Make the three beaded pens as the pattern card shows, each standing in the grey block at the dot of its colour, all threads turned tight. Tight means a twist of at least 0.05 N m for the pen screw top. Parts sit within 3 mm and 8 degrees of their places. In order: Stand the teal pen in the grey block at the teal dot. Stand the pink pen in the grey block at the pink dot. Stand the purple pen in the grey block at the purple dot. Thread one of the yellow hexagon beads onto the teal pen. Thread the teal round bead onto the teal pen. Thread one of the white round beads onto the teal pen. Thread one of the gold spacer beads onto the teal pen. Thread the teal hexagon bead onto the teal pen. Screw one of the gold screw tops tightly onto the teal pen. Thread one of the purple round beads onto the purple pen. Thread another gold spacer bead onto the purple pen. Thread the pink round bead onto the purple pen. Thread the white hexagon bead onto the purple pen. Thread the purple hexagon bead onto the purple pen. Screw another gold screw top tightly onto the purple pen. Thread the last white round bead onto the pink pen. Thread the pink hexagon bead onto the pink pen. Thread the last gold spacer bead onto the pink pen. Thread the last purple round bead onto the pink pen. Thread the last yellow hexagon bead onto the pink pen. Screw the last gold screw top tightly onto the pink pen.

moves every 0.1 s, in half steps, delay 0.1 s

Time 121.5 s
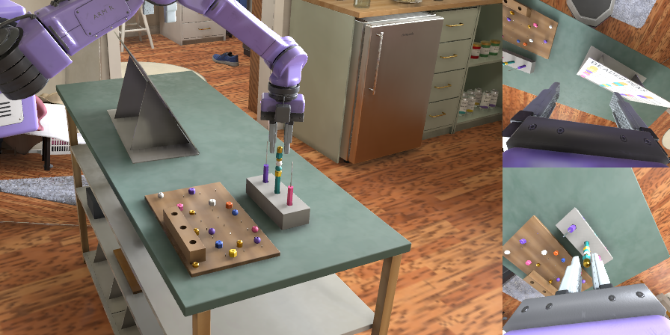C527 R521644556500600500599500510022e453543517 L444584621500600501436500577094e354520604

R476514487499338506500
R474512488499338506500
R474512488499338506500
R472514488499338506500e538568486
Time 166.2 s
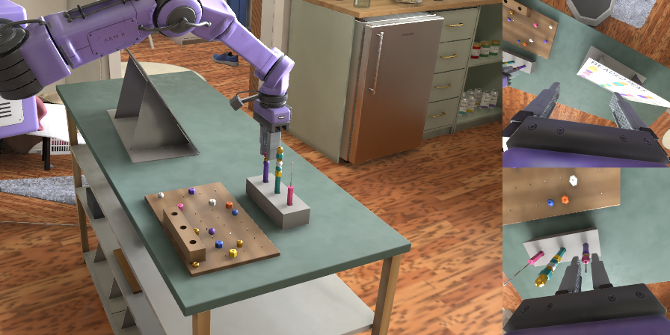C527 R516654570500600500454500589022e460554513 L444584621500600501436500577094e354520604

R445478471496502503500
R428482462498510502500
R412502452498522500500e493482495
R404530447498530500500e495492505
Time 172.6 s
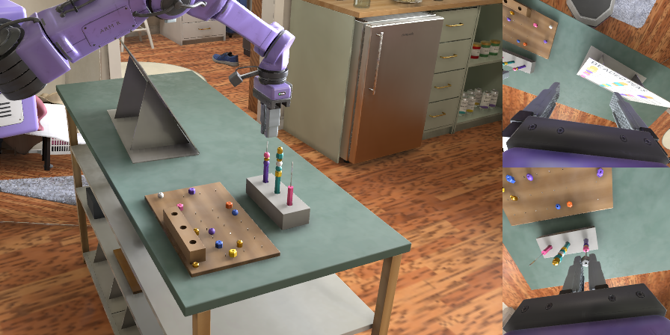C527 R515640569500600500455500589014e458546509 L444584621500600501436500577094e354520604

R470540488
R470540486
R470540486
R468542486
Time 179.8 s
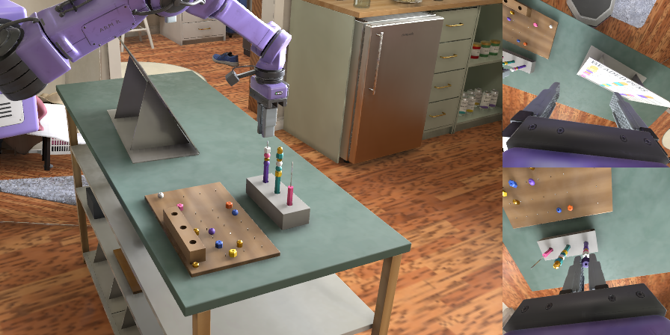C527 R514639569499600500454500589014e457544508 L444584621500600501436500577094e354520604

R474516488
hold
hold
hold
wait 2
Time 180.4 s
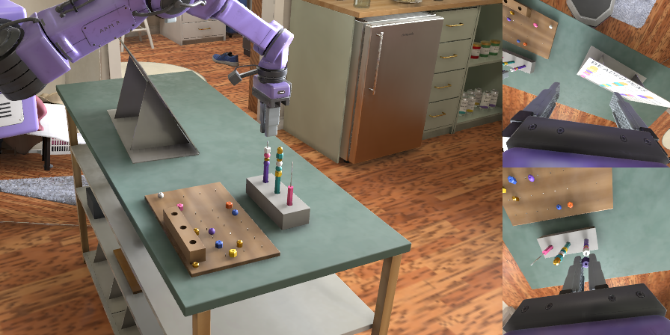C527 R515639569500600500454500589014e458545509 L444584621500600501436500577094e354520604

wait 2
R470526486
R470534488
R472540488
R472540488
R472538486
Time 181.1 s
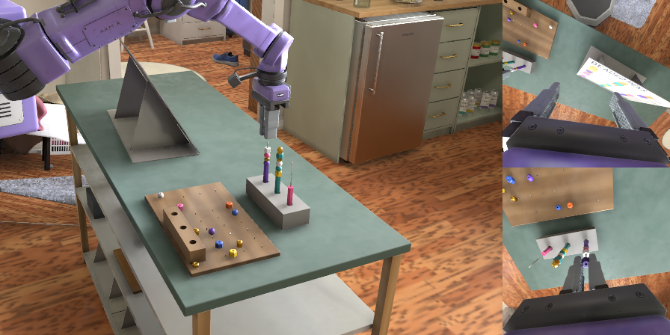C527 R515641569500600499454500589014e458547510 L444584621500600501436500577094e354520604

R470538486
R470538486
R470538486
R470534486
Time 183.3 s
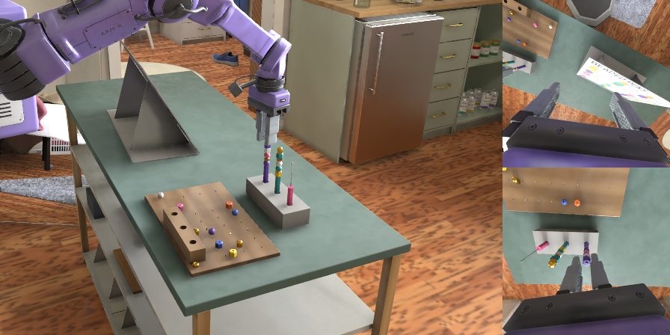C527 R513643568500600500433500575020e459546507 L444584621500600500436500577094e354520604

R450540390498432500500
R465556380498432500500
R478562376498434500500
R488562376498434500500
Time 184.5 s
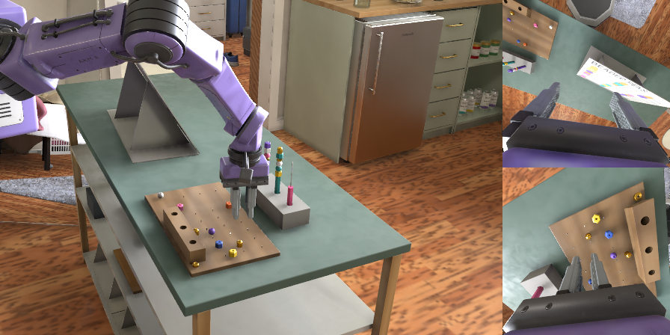C527 R501667517499600500404500472020e461554461 L444584620500600501436500577094e354520604

R494518460498480498500
hold
hold
hold
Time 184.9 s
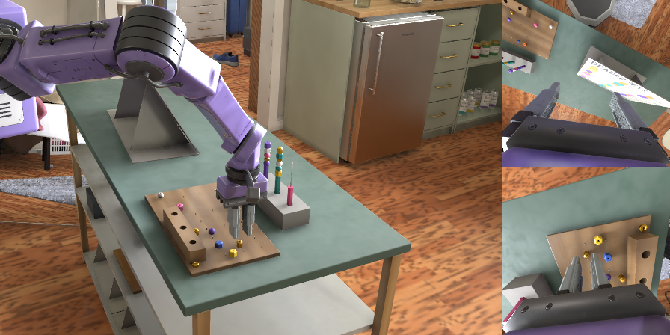C527 R501672511500600500410500457020e460558456 L444584620500600501436500577094e354520604

hold
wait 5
R498510488
R498524488
R498532488
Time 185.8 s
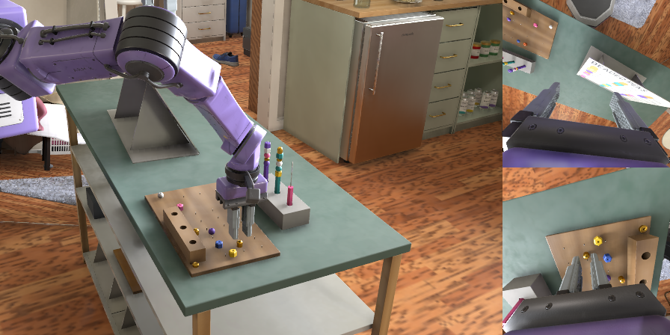C527 R501674510500600500410500457020e461559457 L444584620500600501436500577094e354520604

R499530490
R497522490500500498500
R497512490
R497504490
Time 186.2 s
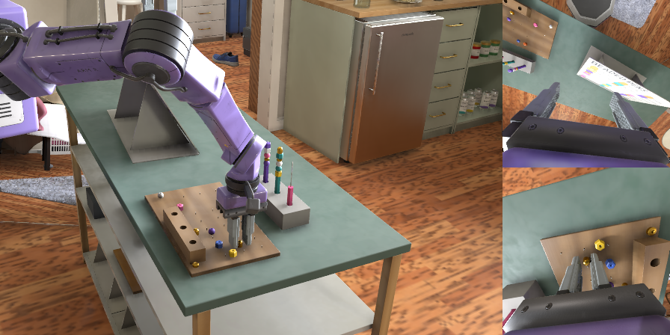C527 R501678510500600500410500457020e462560459 L444584621500600501436500577094e354520604

hold
hold
hold
R499496490498500498488
hold
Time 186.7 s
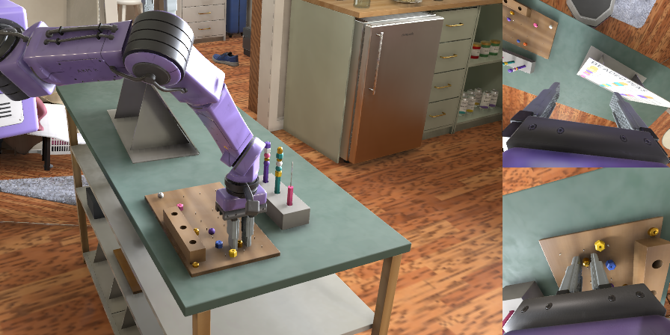C527 R501679510500600500410500457020e462561459 L444584621500600501436500577094e354520604

hold
hold
R497494490
R497488490500500500496
R499470494500502500500
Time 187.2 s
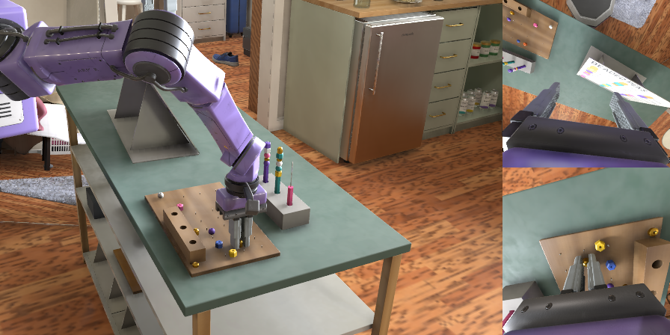C527 R501678510500600500410500457012e462560460 L444584621500600501436500577094e354520604

R500448500500504498500e507494521
R505428521498512498500e510480539
R512418553498520498500e516472568
R518416582498530498500e525470602
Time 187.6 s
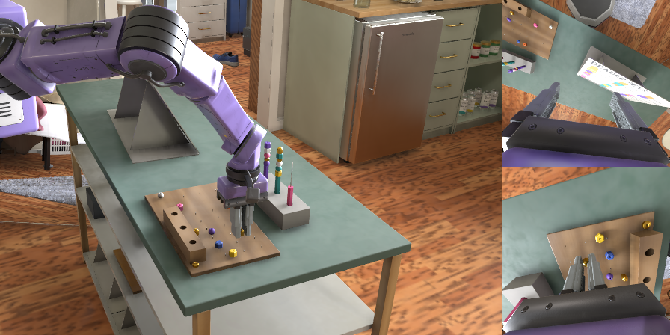C527 R501671513500600501408500460012e461558457 L444584620500600501436499577094e354520604

R523418602498534500500
R522420610500536500500
R522420612500536500500
R522420610500536500500
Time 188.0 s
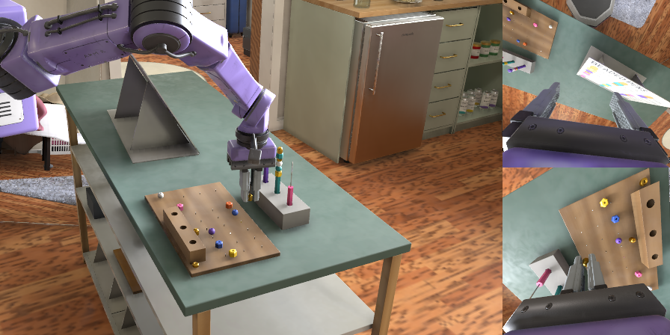C527 R506658529500600500403500477012e462551468 L444584621500600501436500577094e354520604

R522420610500536498500
R522422612500536498500
R520428612500536498500
R514442611500532500500e504540637
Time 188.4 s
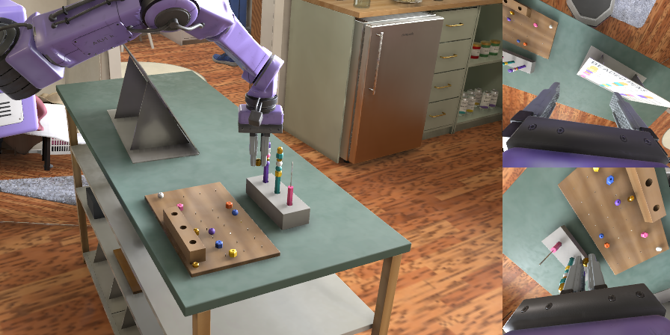C527 R510646548500600499400500497012e462546483 L444584620500600501436500577094e354520604

R507464602498526502500
R500484585498518502500
R495498561498510502500
R487506536
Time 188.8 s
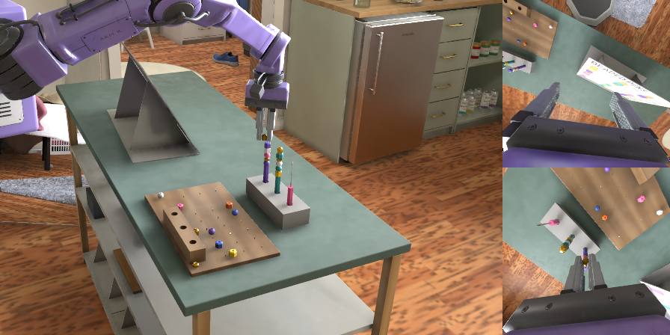C527 R513639565499600499401499512012e461547498 L444584621500600501436500577094e354520604

hold
hold
hold
hold
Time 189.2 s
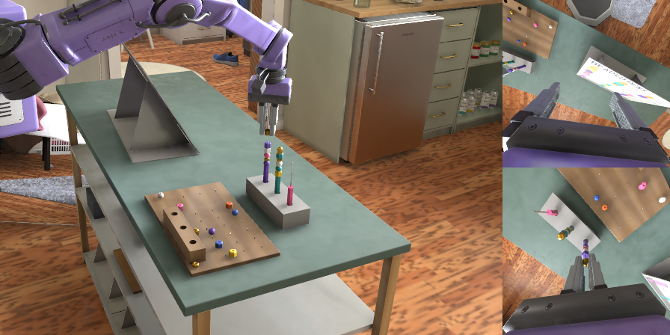C527 R514638569500600500401500514012e461548503 L444584620500600501436500577094e354520604

hold
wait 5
R472526490
R472536490
R472540490
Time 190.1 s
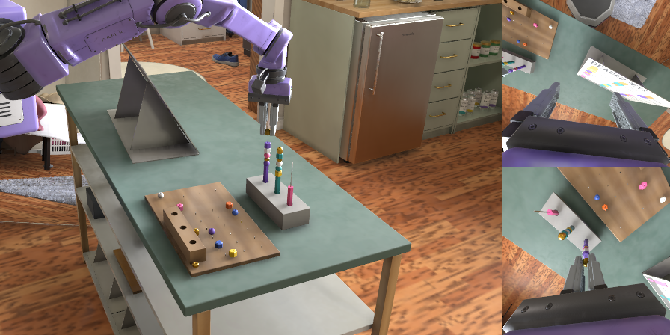C527 R515639569500600500401500514012e461548503 L444584621500600501436500577094e354520604

R473538492
R473532492
R470526490
hold
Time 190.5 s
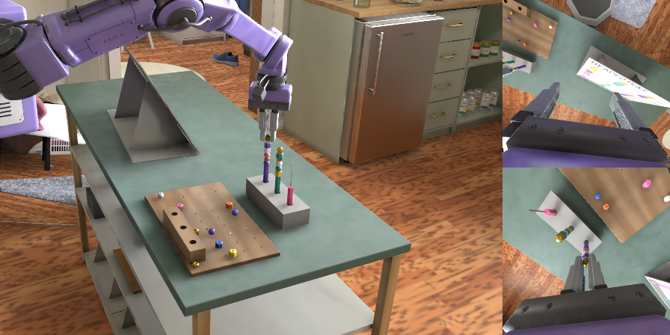C527 R515643569500600500401500514012e462550504 L444584621500600501436500577094e354520604

R470518488
hold
hold
R470516488495546505500
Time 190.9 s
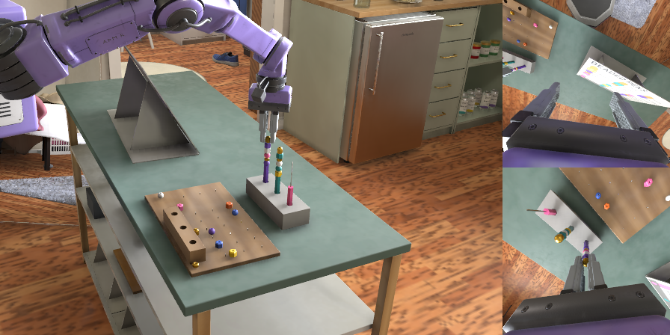C527 R515643569500600500401500514012e462551504 L444584621500600501436500577094e354520604

R470518488494594503500
R470518488494634503500e491536564
R470518488494648503500e491538566
R470518486494654503500e493540564
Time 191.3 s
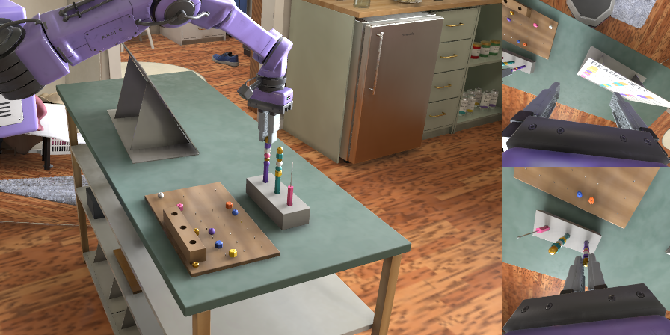C527 R515643569500600500420500560012e460549507 L444584620500600501436500577094e354520604

R470520486494656503500
R470520486494656503500
R470520486495656505500
R472520486495656505500
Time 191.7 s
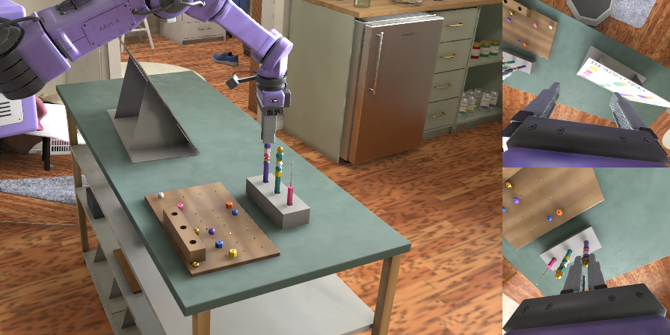C527 R515643569500600500506500600012e456545513 L444584620500600501436500577094e354520604

R471520484495658505500
R471520484495658505500e496556557
R471520482492658503500e498558553
R471520482492658503500
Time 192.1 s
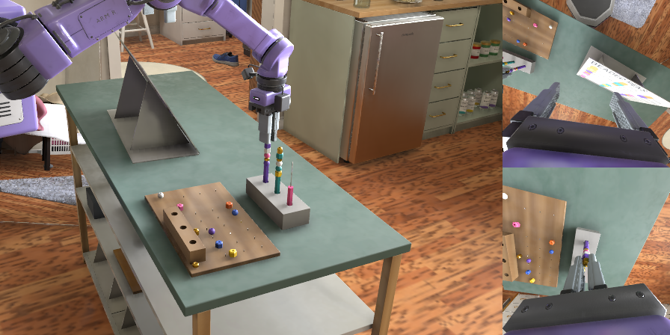C527 R515643569500600500574500568012e453544518 L444584621500600501436500577094e354520604

R473520482495658505500
R473520482495658505500
R473520482495650505500
R473520482495610505500
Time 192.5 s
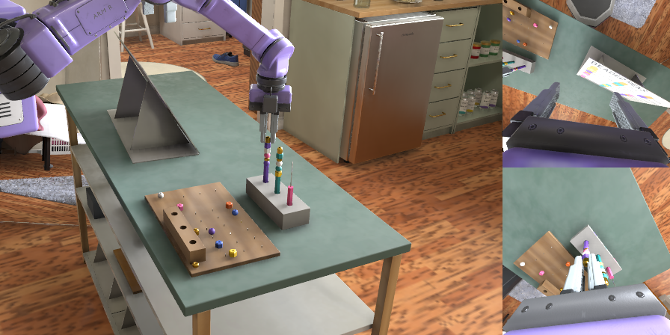C527 R515643569500600500597500476012e448544524 L444584621500600501436500577094e354520604

R473520482495564505500
hold
hold
hold
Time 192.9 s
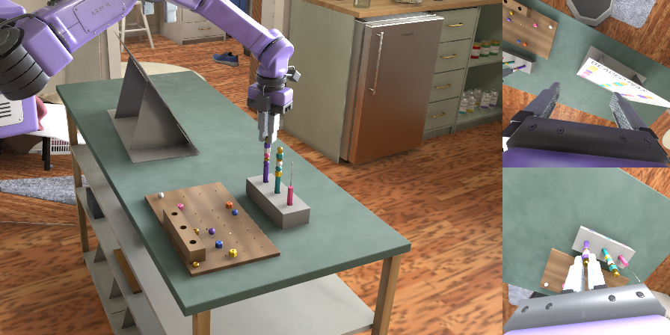C527 R515643569500600500587500451012e447544526 L444584621500600501436500577094e354520604

hold
R473520480497450507510
R473520480497400507500
R473520480499360506500
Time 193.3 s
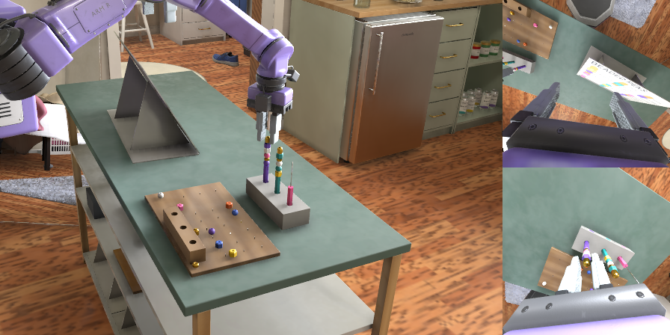C527 R515643569500600500592500461022e447544526 L444584621500600501436500577094e354520604

R473518480499346508500
R471518480499340508500
R471518482497338508500
R469518482497338507500
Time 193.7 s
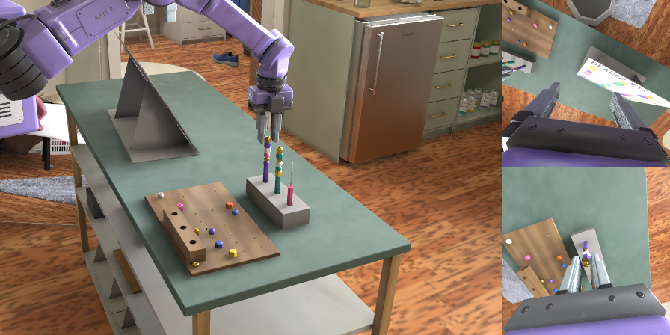C527 R515643569500600500585500553022e451544520 L444584620500600501436500577094e354520604

R469518484497338507500e543568488
R469518484497338507500
R469518482497336508500
R471518482497336508500
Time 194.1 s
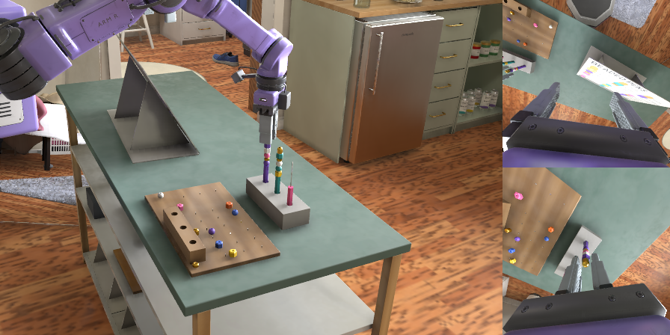C527 R515643569500600500523500597022e454545515 L444584621500600501436500577094e354520604

R469518484497336507500
R470518486499336506500
R468516488499336506500
R468514488497334507500
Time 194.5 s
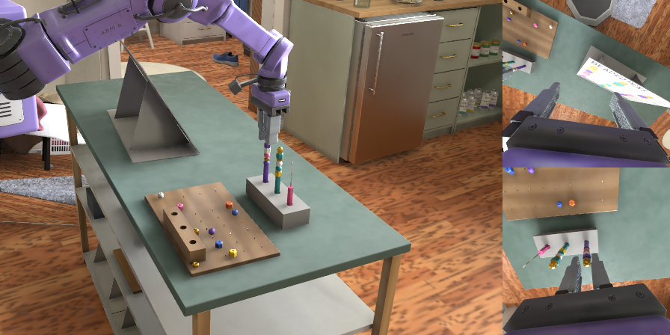C527 R515643569500600500439500579022e458547510 L444584621500600501436500577094e354520604

R468514488497334507500
R470514490497334505500
R470514490499334504500e524576513
R471512492499334504500e520574515
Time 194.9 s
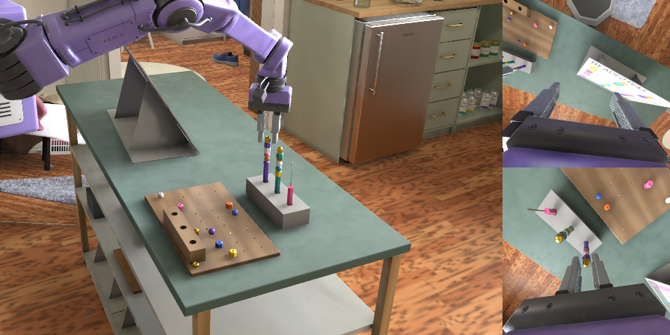C527 R515643569500600500400500501022e462551505 L444584621500600501436500577094e354520604

R471512492499334504500e519576519
R471510492499334504500e516572526
R471510494499334504500e512570531
R471510494499334504500e511568533
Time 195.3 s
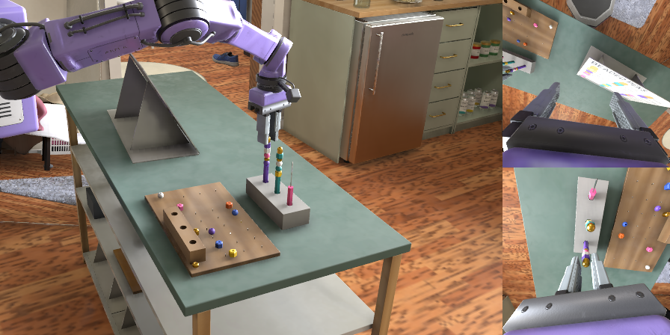C527 R515643569500600500436500423022e465556500 L444584620500600501436500577094e354520604

R471510496499334504500e507566535
R469510496498332502500e507564537
R469510496498332502500
R469508498498332502500
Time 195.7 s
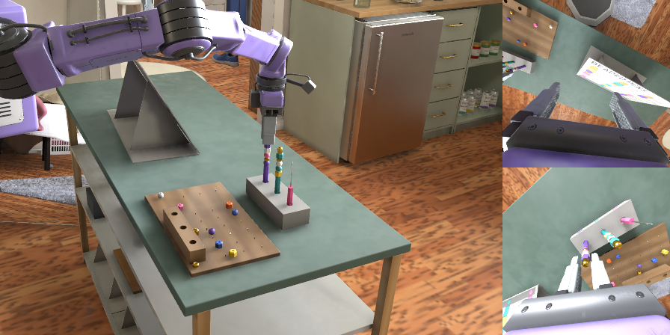C527 R515643569500600500531500405022e467562496 L444584621500600501436500577094e354520604

R469508498498340502500
R469506498498382502500
R470508500499430504500
hold
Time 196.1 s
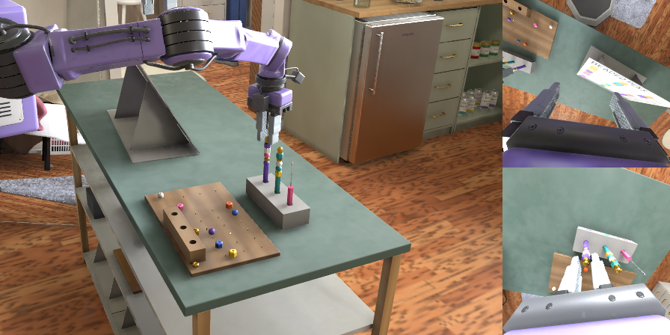C527 R515643569500600500584500445022e468564494 L444584621500600501436500577094e354520604

R470508500
hold
hold
R469508498498542500478
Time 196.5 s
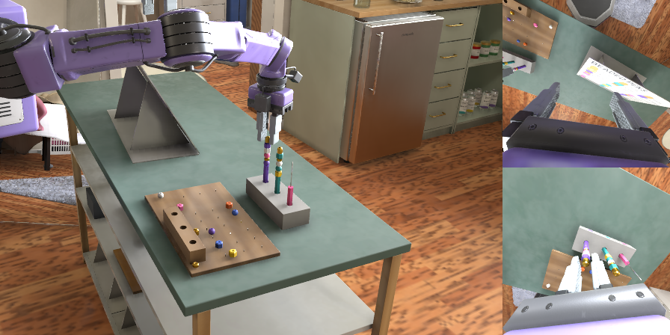C527 R515643569500600500585500448022e468565494 L444584621500600501436500577094e354520604

R469508496496592501500e490516560
R469508496496632501500e491514564
R469508496496648503500
R469510496496654503500
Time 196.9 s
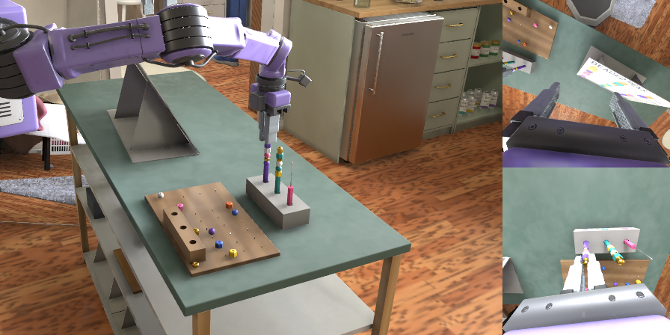C527 R515643569500600500549500413012e467563495 L444584621500600501436500577094e354520604

R469510494496656503500
R469510494494656501500
R471510492494656501500e488514570
R471512492494656503500
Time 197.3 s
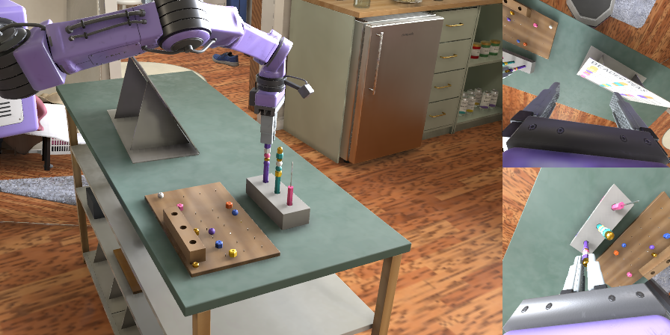C527 R515643569500600500463500407012e466558498 L444584620500600501436499577094e354520604

R471512492494656503500
R470512490494656503500
R470514490494656501500
R470514490494656501500e486524569
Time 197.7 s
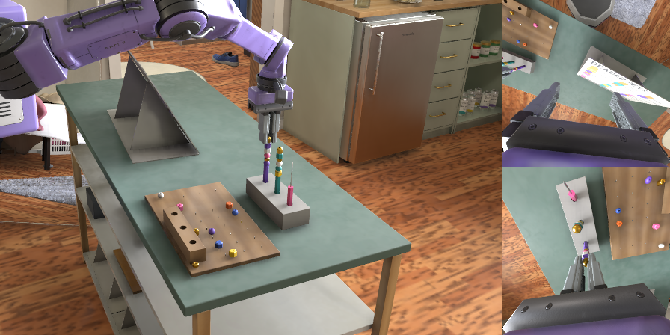C527 R515643569500600500402500481012e463552503 L444584620500600501436499577094e354520604

R470514488494658503500e487528566
R470514488494658503500e488532568
R470516486494658503500e489534566
R470516486494658503500
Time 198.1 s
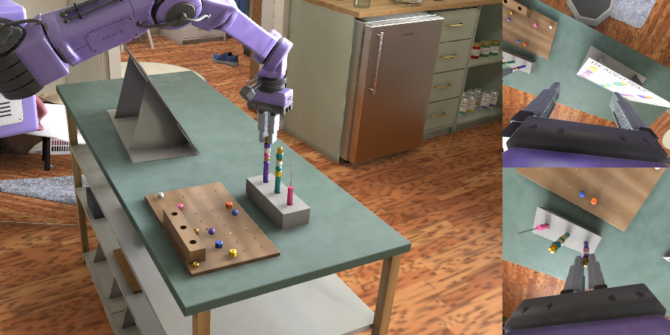C527 R515644569500600500417500556012e461549506 L444584621500600501436500577094e354520604

R470516486494658503500
R470516486492658503500
R471516484492658503500
R471516484492660503500
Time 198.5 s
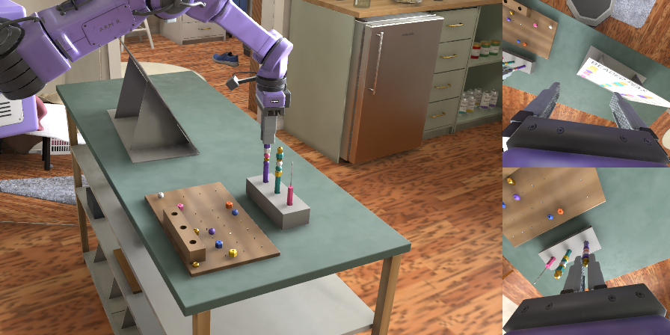C527 R515644569500600500491500600012e457546511 L444584621500600501436499577094e354520604

R471518482494660503500e494550557
R471518482494660503500
R471518482494660503500
R473518482495660505500
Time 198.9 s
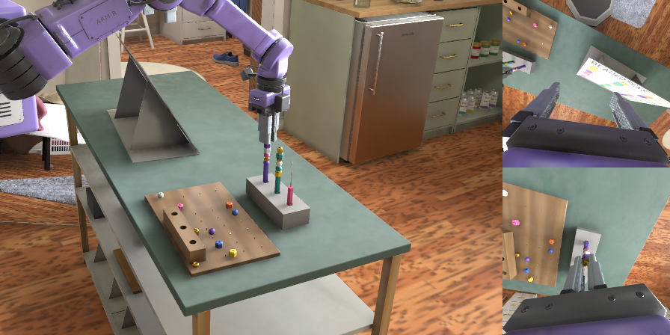C527 R515644569500600500572500570012e453544517 L444584621500600501436500577094e354520604

R473518482493660505500
R473518482493662505500
R473518480493654505500
R473518480495612505500e510560531
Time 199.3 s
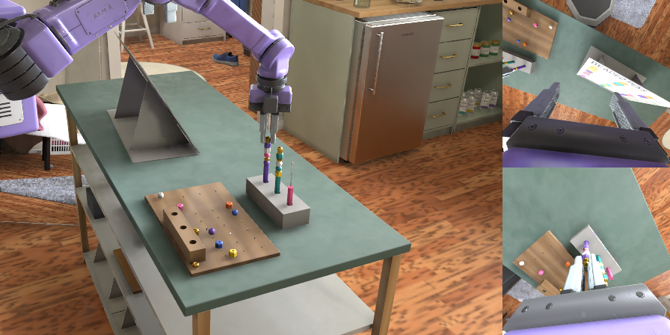C527 R515644569500600500599500488012e449544523 L444584621500600501436500577094e354520604

R473518480495564505500
hold
hold
hold
